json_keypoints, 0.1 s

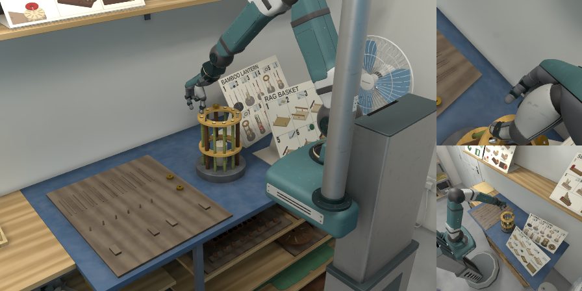R 598 54 1129, 0 0 -100, 100 8 0, 20, tips 15 22 124, 15 72 126, 6 44 74. Base. Camera -541 906 1764, 67 -56 -48, -65 -76 -2
{"arm": {"points": [598.2, 54.7, 1249.3, 578.0, 52.8, 1129.3, 618.3, 55.9, 1129.3], "thumb": [15.1, 22.3, 124.2], "index": [15.1, 71.7, 125.7], "middle": [6.5, 44.0, 74.0]}, "base": [0.0, 0.0, 0.000]}

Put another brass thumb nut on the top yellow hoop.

{"arm": {"points": [583.8, 105.2, 1228.2, 563.1, 101.6, 1108.3, 603.9, 108.5, 1108.2], "thumb": [15.2, 21.7, 124.2], "index": [15.0, 71.0, 125.7], "middle": [6.5, 44.1, 73.9]}}
